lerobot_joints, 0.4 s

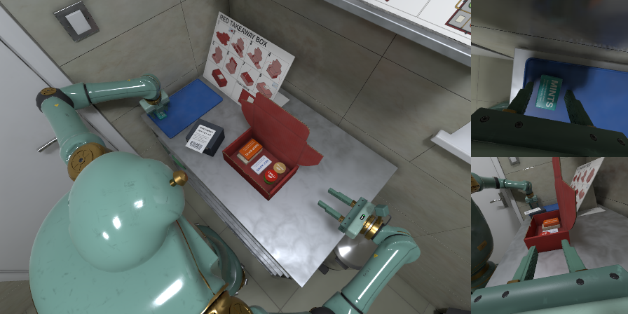R joints 40 37 -10 81 153 -113 143, 509 -229 982, -2 98 -22, 100 2 1, 45. L joints 111 94 -119 112 97 -95 136, 360 543 874, 2 26 -97, 100 -9 -1, 58. Torso joints 289. Base. Camera 181 -191 1670, 29 35 -89, 72 -70 -4
{"right_j1.pos": 39.5, "right_j2.pos": 36.9, "right_j3.pos": -9.7, "right_j4.pos": 80.9, "right_j5.pos": 153.4, "right_j6.pos": -113.0, "right_j7.pos": 143.4, "right_grip.pos": 41, "left_j1.pos": 111.2, "left_j2.pos": 93.8, "left_j3.pos": -118.7, "left_j4.pos": 112.1, "left_j5.pos": 96.6, "left_j6.pos": -94.6, "left_j7.pos": 135.9, "left_grip.pos": 53, "t1.pos": 289.3, "forward.pos": 0.0, "left.pos": 0.0, "turn_left.pos": 0.0}

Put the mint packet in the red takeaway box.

{"right_j1.pos": 39.5, "right_j2.pos": 36.9, "right_j3.pos": -9.6, "right_j4.pos": 80.9, "right_j5.pos": 153.4, "right_j6.pos": -113.0, "right_j7.pos": 143.3, "right_grip.pos": 41, "left_j1.pos": 111.2, "left_j2.pos": 93.8, "left_j3.pos": -118.7, "left_j4.pos": 112.1, "left_j5.pos": 96.8, "left_j6.pos": -94.8, "left_j7.pos": 135.9, "left_grip.pos": 27, "t1.pos": 289.3, "forward.pos": 0.1, "left.pos": 0.2, "turn_left.pos": 0.0}
